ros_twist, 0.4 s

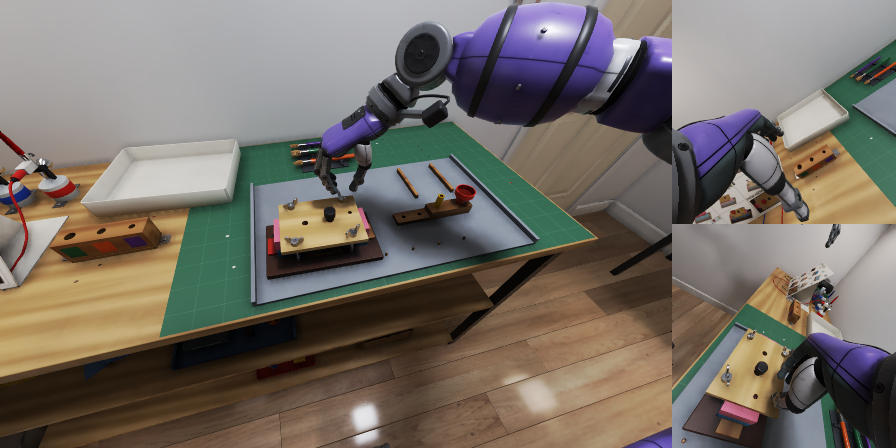R 517 -118 136, 0 1 -100, 20 98 1, 21, tips 15 29 124, 21 65 125, 4 65 125, -13 66 122. L 477 353 328, 0 0 -100, -100 0 0, 96, tips 15 12 123, 21 -106 124, 4 -106 125, -13 -107 122. Base. Head -14 48. Camera 178 -19 420, 65 -16 -74, -24 -97 0

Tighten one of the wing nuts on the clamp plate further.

right_twist: {linear: {x: -0.050, y: -0.009, z: 0.014}, angular: {x: -0.01, y: 0.01, z: 1.51}}
right_gripper: {position: 0.022}
right_thumb: {thumb_x: 0.000, thumb_y: 0.000, thumb_z: 0.000}
right_index: {index_x: 0.000, index_y: 0.000, index_z: 0.000}
right_middle: {middle_x: 0.000, middle_y: 0.000, middle_z: 0.000}
right_ring: {ring_x: 0.000, ring_y: 0.000, ring_z: 0.000}
left_twist: {linear: {x: 0.000, y: 0.000, z: 0.000}, angular: {x: 0.00, y: 0.00, z: 0.00}}
left_gripper: {position: 0.096}
left_thumb: {thumb_x: 0.000, thumb_y: 0.000, thumb_z: 0.000}
left_index: {index_x: 0.000, index_y: 0.000, index_z: 0.000}
left_middle: {middle_x: 0.000, middle_y: 0.000, middle_z: 0.000}
left_ring: {ring_x: 0.000, ring_y: 0.000, ring_z: 0.000}
cmd_vel: {linear: {x: 0.000, y: 0.000}, angular: {z: 0.000}}
head: {pan: 0.00, tilt: 0.00}
